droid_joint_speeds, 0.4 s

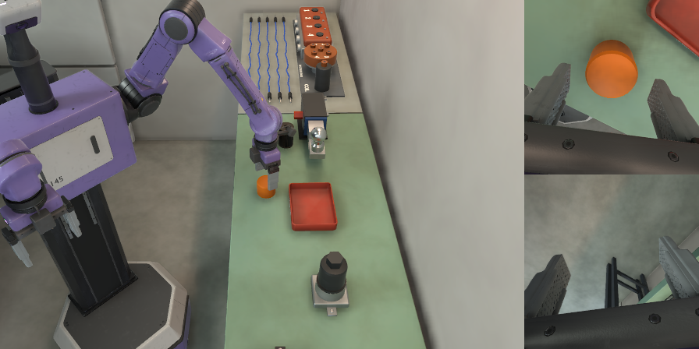R joints 150 48 61 115 -12 -113 94, 385 -176 306, 0 0 -100, 0 100 0, 94. L joints 155 13 -29 120 12 -37 -136, 378 439 69, 0 0 -100, 93 -36 0, 82. Torso joints 729. Base. Camera 1095 -284 1044, -52 51 -69, 71 71 -1

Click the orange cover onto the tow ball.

[0.00, 0.01, 0.00, 0.01, 0.00, 0.00, 0.00, 0.00, -0.26, 0.12, 0.07, -0.05, -0.03, 0.28, -0.11, 0.12, 0.000, 0.000, 0.000, 0.000]
